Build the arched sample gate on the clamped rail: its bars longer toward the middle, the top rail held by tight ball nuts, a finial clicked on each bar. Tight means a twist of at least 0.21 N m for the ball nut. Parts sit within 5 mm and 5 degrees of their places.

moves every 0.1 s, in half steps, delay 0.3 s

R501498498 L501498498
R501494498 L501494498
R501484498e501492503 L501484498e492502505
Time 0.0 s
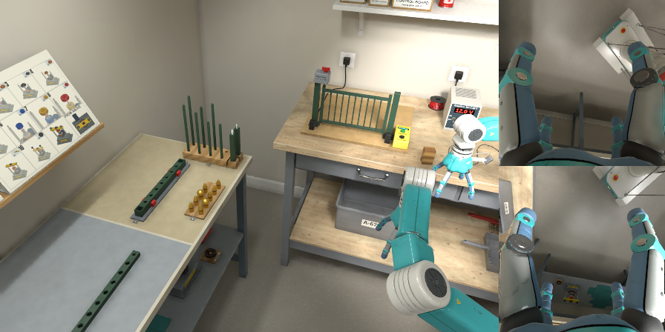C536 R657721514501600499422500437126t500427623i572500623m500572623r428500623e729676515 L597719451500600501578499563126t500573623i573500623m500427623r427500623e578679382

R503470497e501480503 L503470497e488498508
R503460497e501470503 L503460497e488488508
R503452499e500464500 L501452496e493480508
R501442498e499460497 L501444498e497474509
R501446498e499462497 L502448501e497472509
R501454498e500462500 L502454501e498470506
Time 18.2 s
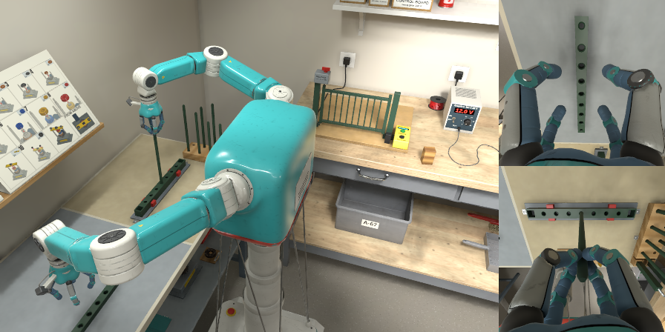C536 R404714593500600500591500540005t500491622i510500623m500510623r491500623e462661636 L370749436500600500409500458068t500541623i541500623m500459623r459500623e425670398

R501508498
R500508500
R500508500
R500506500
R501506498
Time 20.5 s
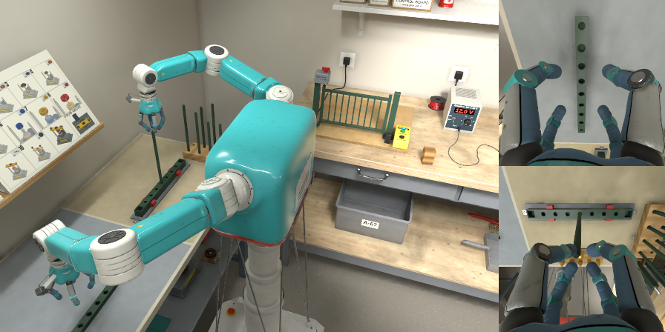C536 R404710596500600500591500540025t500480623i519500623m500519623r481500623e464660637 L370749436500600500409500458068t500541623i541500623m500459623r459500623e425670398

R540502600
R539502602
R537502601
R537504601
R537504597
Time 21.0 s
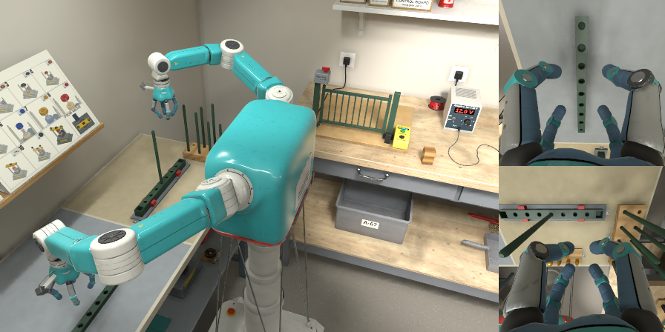C536 R414710621500600500591500540030t500478623i522500623m500522623r478500623e479660651 L370749436500600500409500458068t500541623i541500623m500459623r459500623e425670398

R534502592
R526506569
R515510540
R508506518
hold
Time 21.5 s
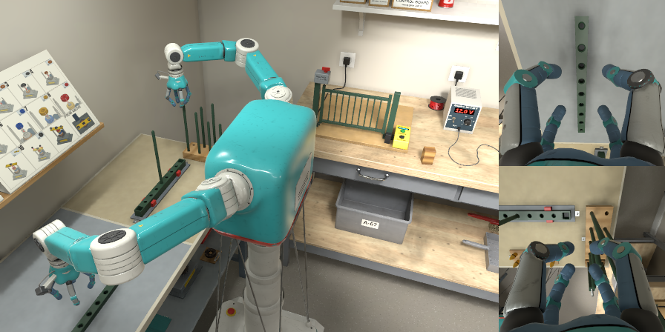C536 R423712648500600500591500540030t500478623i522500623m500522623r478500623e494663659 L370749436500600500409500458068t500541623i541500623m500459623r459500623e425670398

hold
hold
hold
hold
hold
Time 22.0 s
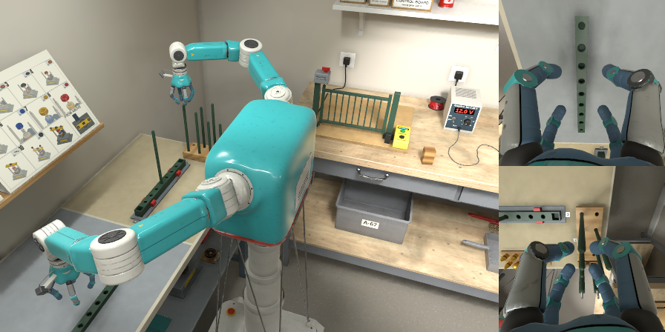C536 R425713654500600500591500540030t500478623i522500623m500522623r478500623e497663661 L370749436500600500409500458068t500541623i541500623m500459623r459500623e425670398

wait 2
R501512498t500504500i495500500m500495500r505500500
R503526497
R503540497t500504500i495500500m500495500r505500500
R503544499t500504500i495500500m500495500r506500500e501510503
R503538499t500504500i495500500m500495500r505500500
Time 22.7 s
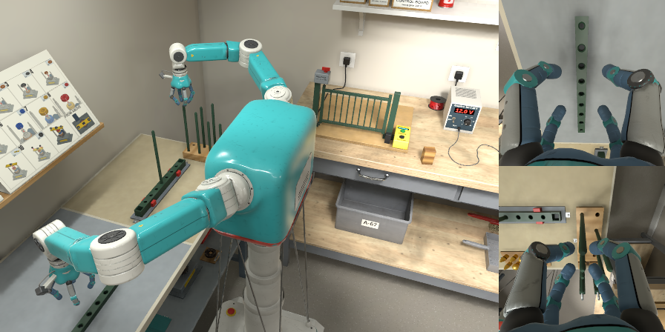C536 R425715653500600500591500540027t500480623i520500623m500520623r480500623e497664661 L370749436500600500409500458068t500541623i541500623m500459623r459500623e425670398

R502524501t500504500i495500500m500495500r506500500
R502512501t500504500i495500500m500494500r506500500
Rt500504501i495500500m500494500r506500500
R501498498t500504500i494500499m500494499r506500499
R501494498t500501500i497500499m500498499r503500499
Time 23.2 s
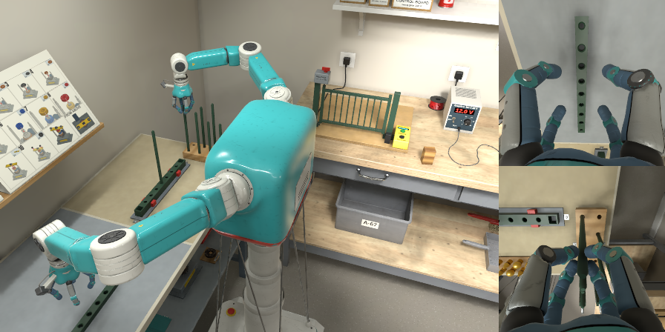C536 R425725653500600500591500540014t500486623i513500623m500513623r487500624e497667661 L370749436500600500409500458068t500541623i541500623m500459623r459500623e425670398

R501476498t500507495i488500493m500488493r512500492
R503454499t500514491i479500486m500479486r522500485
R501440496t500517488i474500481m500474481r527500480
R500438487t500516490r526500482
R496452464m500475482
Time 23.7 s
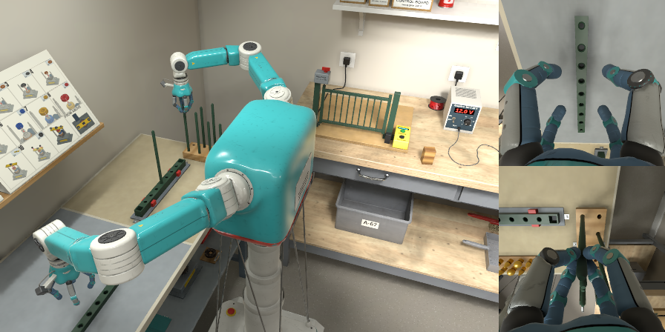C536 R425721653500600500591500540006t500490623i511500623m500510623r491500623e497665661 L370749437500600500409500458068t500541623i541500623m500459623r459500623e425670398

R493472440r525500482
R489488415m500476483
R486494399
R485498392
R485498392e452490474
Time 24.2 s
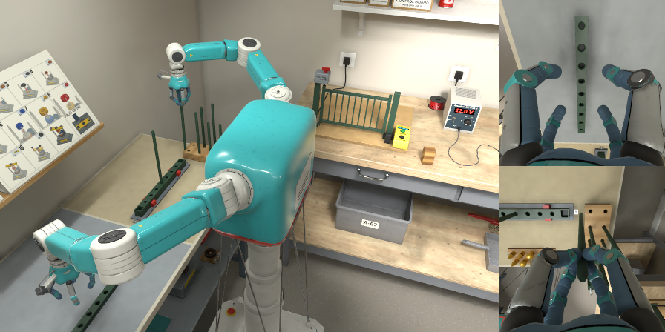C536 R424711644500600500591500540006t500490622i510500623m500509623r491500623e495662660 L370749436500600500409500458068t500541623i541500623m500459623r459500623e425670398

R486496394e450488469
R486496394e447492465
R486498394e444494460
R486496394
R487498397
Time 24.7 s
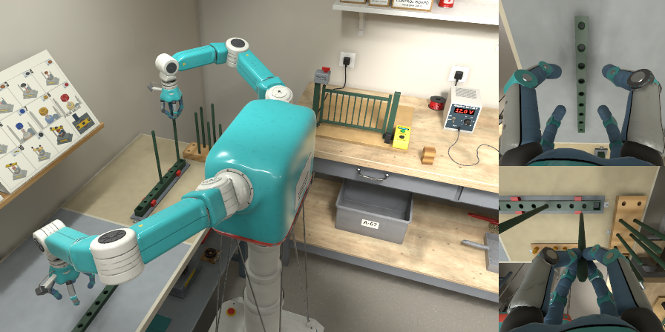C536 R419711612500600500591499540006t500490622i510500623m500509623r491500623e480659651 L370749436500600500409500458068t500541623i541500623m500459623r459500623e425670398

R485498403
R477502419
R465508438
R460512464
R462514482
